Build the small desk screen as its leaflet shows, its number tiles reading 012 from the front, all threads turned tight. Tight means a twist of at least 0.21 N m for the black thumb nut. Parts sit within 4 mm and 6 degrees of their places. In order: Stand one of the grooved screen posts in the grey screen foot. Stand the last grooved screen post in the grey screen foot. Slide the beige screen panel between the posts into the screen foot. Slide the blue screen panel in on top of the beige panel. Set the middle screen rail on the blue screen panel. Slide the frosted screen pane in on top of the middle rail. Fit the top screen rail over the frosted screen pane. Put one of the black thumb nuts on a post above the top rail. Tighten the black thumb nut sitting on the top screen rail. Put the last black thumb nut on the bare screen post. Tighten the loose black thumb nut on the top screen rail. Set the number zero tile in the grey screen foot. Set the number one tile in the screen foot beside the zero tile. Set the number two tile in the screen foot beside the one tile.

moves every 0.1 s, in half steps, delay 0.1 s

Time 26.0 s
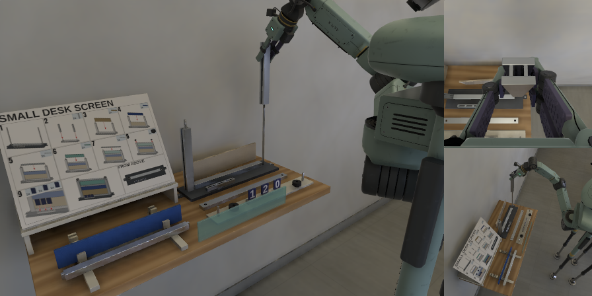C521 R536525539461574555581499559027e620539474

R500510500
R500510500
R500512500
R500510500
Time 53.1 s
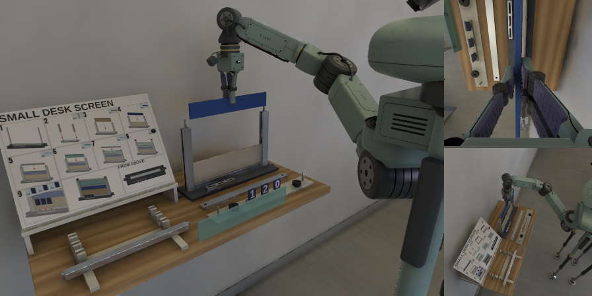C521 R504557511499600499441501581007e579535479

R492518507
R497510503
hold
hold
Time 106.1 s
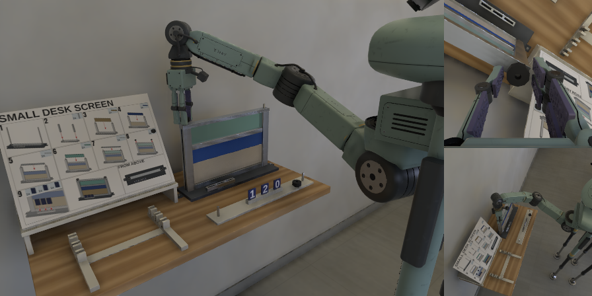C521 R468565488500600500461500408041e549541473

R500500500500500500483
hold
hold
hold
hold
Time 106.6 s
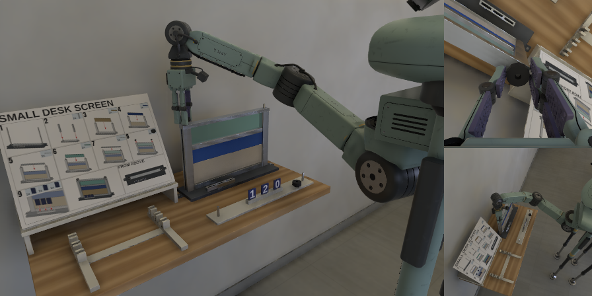C521 R468565488500600500461500408030e549541473

hold
hold
R500500500500500500490
R500500500500518500500
R500500500500560500500
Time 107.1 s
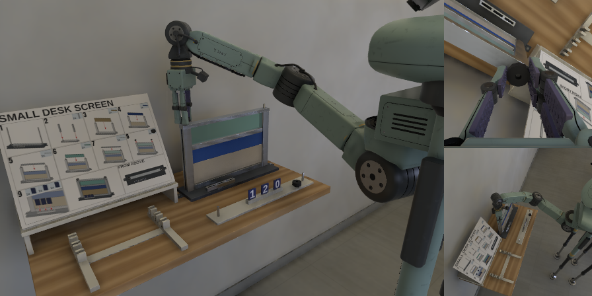C521 R468565488500600500461500408030e549541473

R500500500500596500500
R500500500500608500500
R500500500500614500500
R500500500500612500500
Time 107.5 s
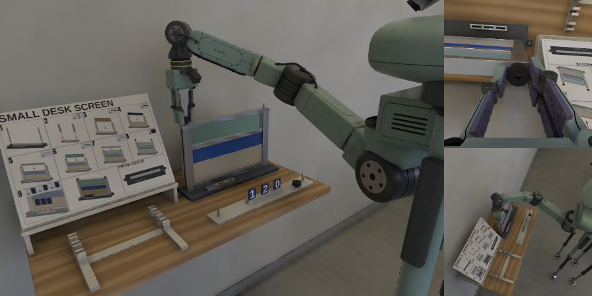C521 R468565488500600500417500444029e549540473

R500500500500614500500
R500500500500614500500
R500500500500614500500
R500500500500614500500
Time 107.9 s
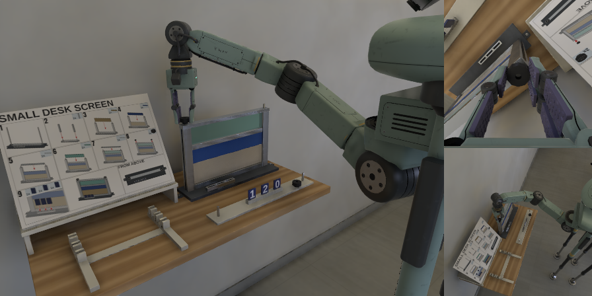C521 R468565488500600500402500521029e550538472

R500500500500614500500
R500500500500614500500
R501500502500612500500
R501500502500614500500
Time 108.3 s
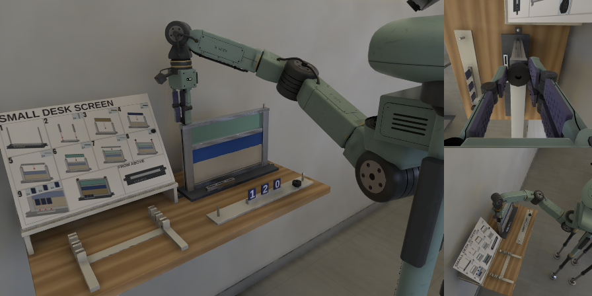C521 R468565488500600500448500586029e551536471

R501500502500612500500
R500500500500614500500
R502500499500614500500
R502500499500612500500
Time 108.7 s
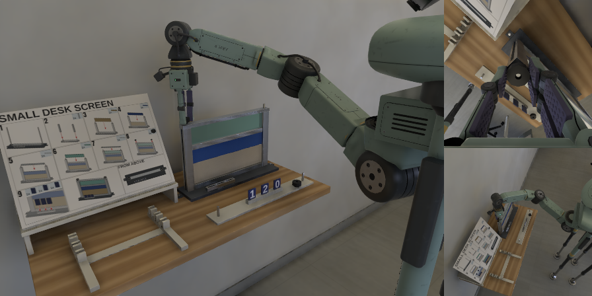C521 R468565488500600500527500596029e552534470

R502500499500614500500e506480492
R502500499500614500500
R502500499500612500500
R502500499500614500500e502500499
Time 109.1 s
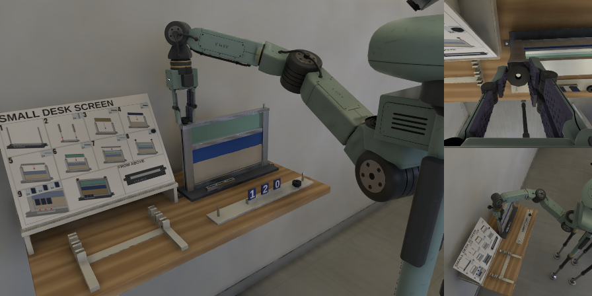C521 R468565488500600500588500547029e553530469

R502500499500614500500
R502500499498612501500
R502500499500612500500e499504503
R502500499500612500500
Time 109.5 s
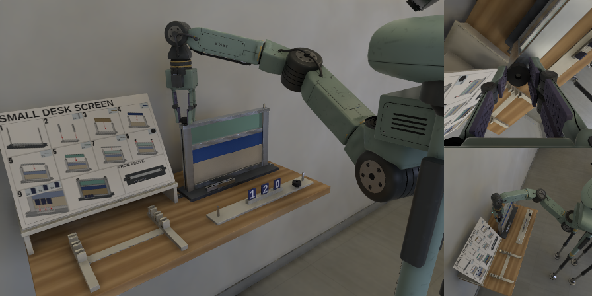C521 R468565488500600500595500468029e553529468

R501500497500614500500
R501500497500616500500
R501500497500598500500
R499500498500556500500
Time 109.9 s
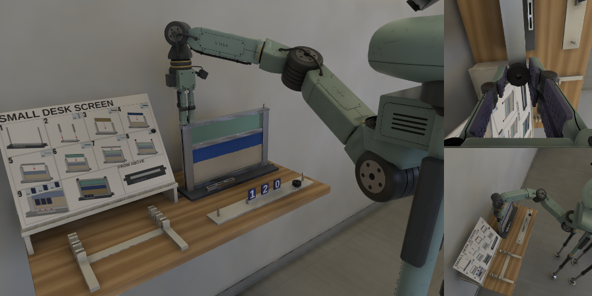C521 R468565488500600500542500409029e553528468

hold
hold
R500500500500498500511
hold
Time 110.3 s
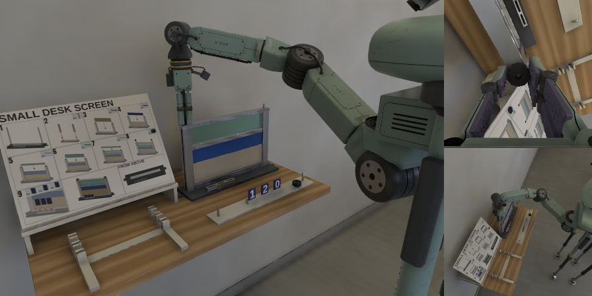C521 R468565488500600500518500402029e553527467

hold
hold
R500500500500498500500
R500500500500466500500
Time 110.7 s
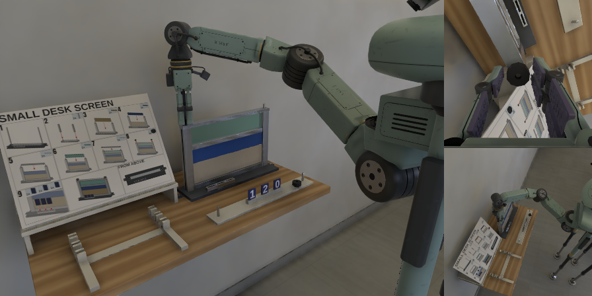C521 R468565488500600500519500402040e553527467

R500500500500424500500
R500502500500398500500
R500500500500392500500
R500500500500392500500
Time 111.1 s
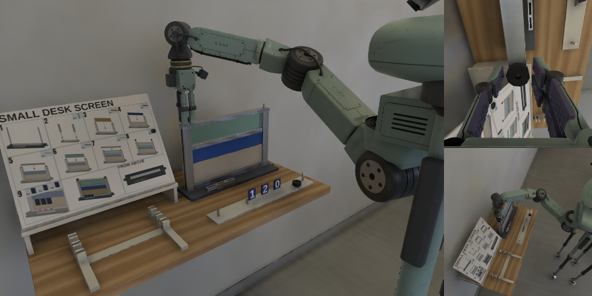C521 R468565488500600500560500420040e553529468

R500500500500394500500
R500500500500394500500
R500502500500392500500
R500500500500392500500
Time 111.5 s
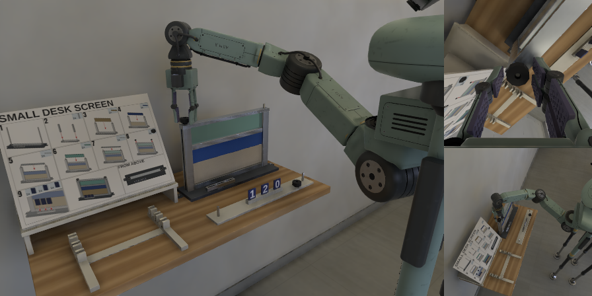C521 R468565488500600500599500484040e552532470

R500500500500390500500
R500500500500390500500
R500502500500392500500
R500500500500392500500
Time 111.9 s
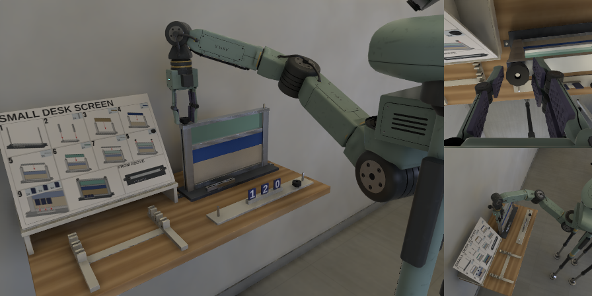C521 R468565488500600500575500566040e551535471

R499500498500392500500
R500500500500392500500
R500500500500390500500
R500500500501390502500
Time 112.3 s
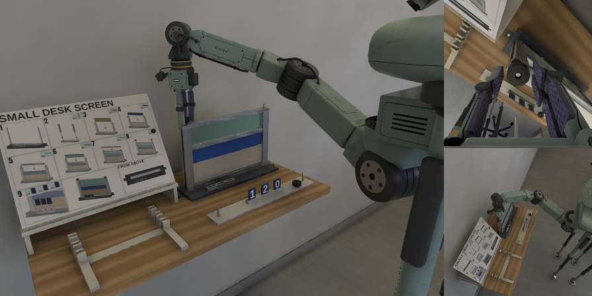C521 R468565488500600500518500598040e551537472

R499500498500394500500
R500500500500392500500
R500500500500390500500
R500500500500390500500
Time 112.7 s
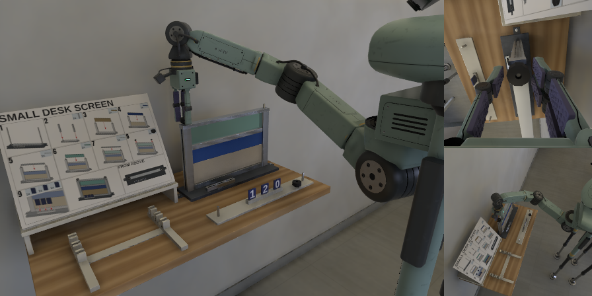C521 R468565488500600500444500583040e550539472

R500500500500390500500
R500500500500390500500
R500502500500392500500
R500500500502392499500
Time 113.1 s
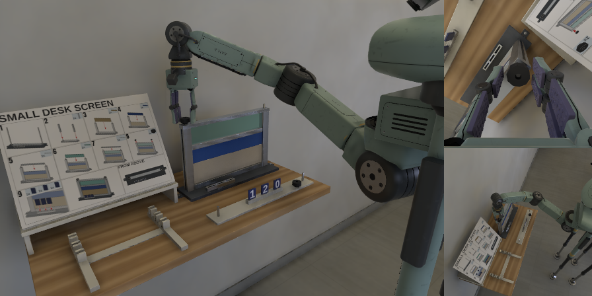C521 R468565488500600499402500518040e550541473

R500500500502392499500
R500500500500392500500e504494499
R500500500500392500500
R501500502500408500500
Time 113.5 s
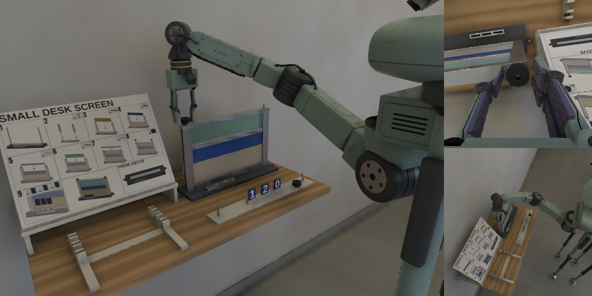C521 R468565488500600500417500444040e549541473

R500500500500428500500
R500500500500458500500
R500500500500482500500
hold
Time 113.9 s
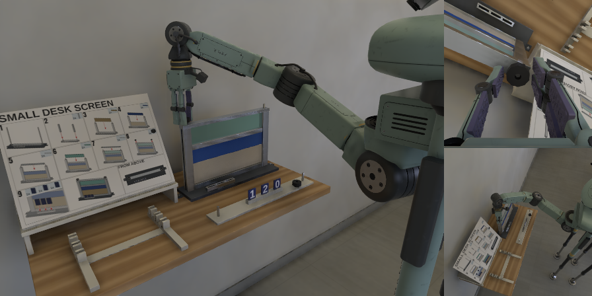C521 R468565488500600500456500410040e549541473

R500500500500500500483
hold
hold
hold
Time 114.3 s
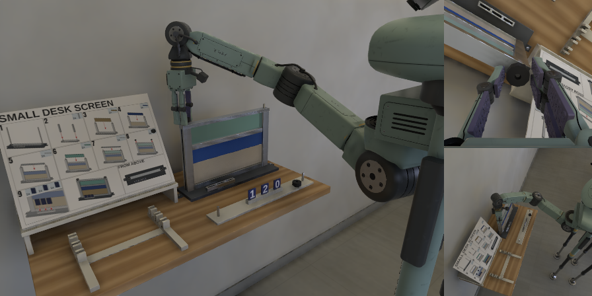C521 R468565488500600500458500409034e549541473

hold
hold
R500500500500504500500
R500500500500538500490
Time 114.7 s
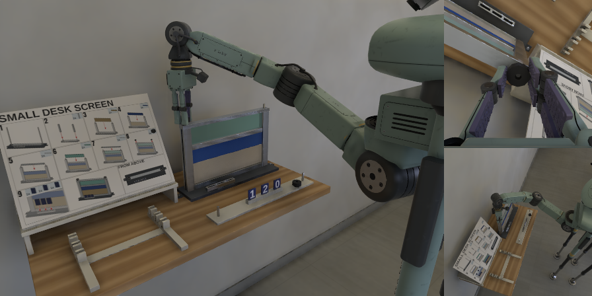C521 R468565488500600500458500409030e549541473

R500500500500580500500
R500500500500604500500
R500500500500612500500
R500500500500612500500
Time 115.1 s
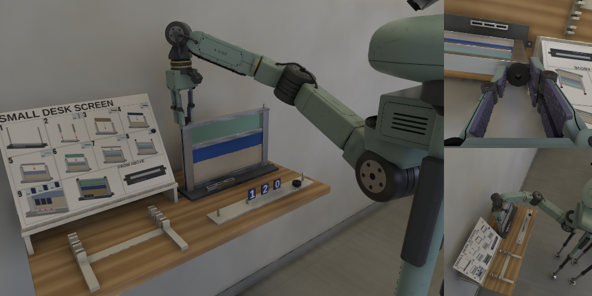C521 R468565488500600500421500439029e550540473

R500500500500614500500
R500500500500614500500
R500500500500614500500
R500500500500614500500
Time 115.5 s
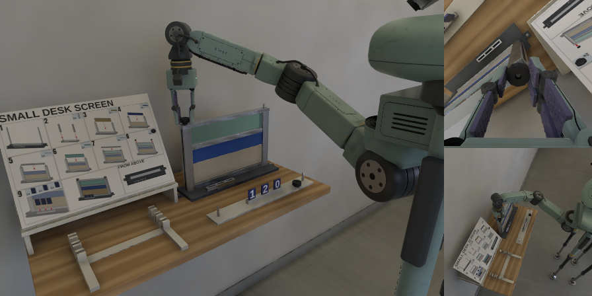C521 R468565488500600500401500515029e550538472

R500500500500616500500
R500500500500614500500
R500500500500612500500
R500500500500612500500
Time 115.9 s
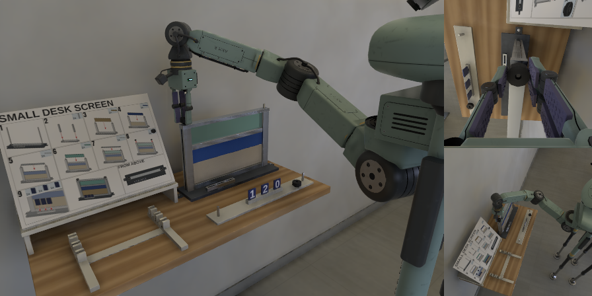C521 R468565488500600500443500582029e551536472

R500500500500614500500
R502500499500614500500
R502500499500612500500
R502500499500614500500
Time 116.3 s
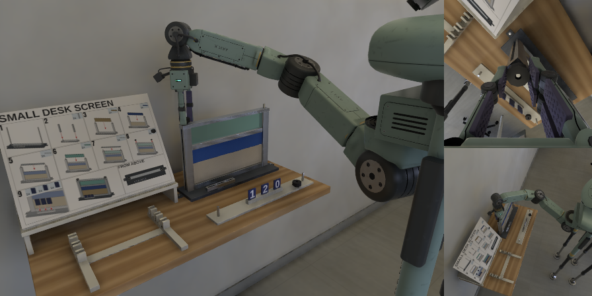C521 R468565488500600500520500598029e552534471

R502500499500614500500
R502500499500612500500
R502500499500612500500
R502500499500612500500e503494497
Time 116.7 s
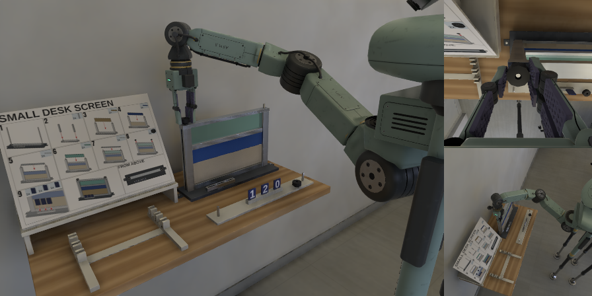C521 R468566488500600500585500552029e552531469

R502500499500612500500
R502500499500612500500
R502500499500614500500e501504502
R502500499500614500500
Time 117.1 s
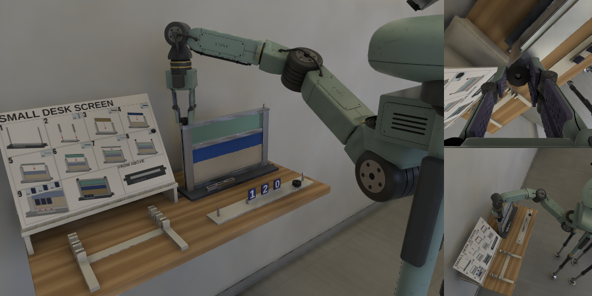C521 R468566488500600500597500474029e553529468

R502500499500614500500
R501500497500614500500
R499500498500610500500
R499500498500576500500
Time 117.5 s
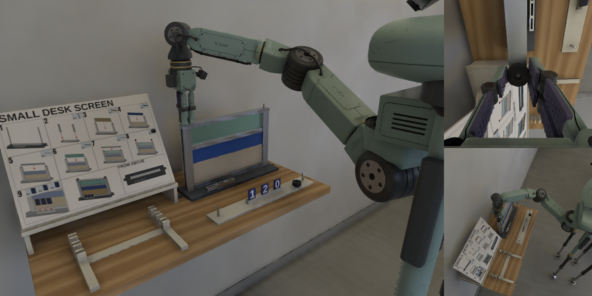C521 R468566488500600500547500412029e553528468

R500500500500532500500
hold
hold
R500500500500500500511
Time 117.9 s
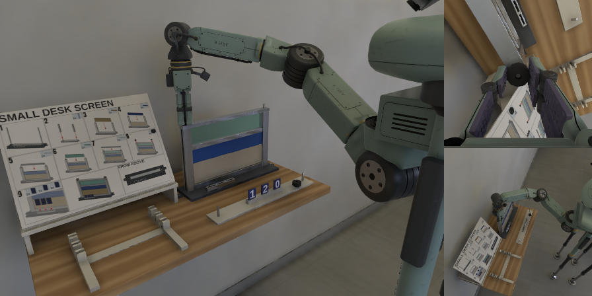C521 R468566488500600500515500401029e553527467

hold
hold
hold
hold
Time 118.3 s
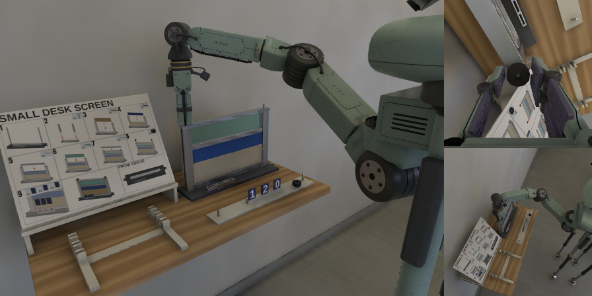C521 R468566488500600500515500401040e553527467

hold
R500500500500484500500
R500500500500444500500
R500500500500408500500
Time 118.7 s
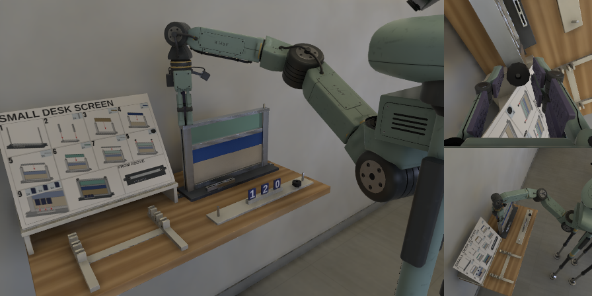C521 R468566488500600500523500403040e553527467

R499500498500394500500
R500500500500394500500
R500500500500392500500
R500500500500392500500
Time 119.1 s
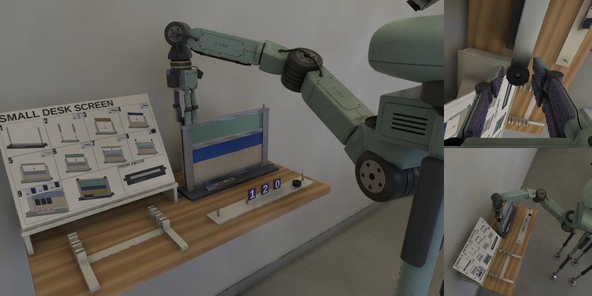C521 R468565488500600500583500445040e553530468

R500500500500390500500
R500500500500392500500
R500500500500394500500
R500500500500392500500
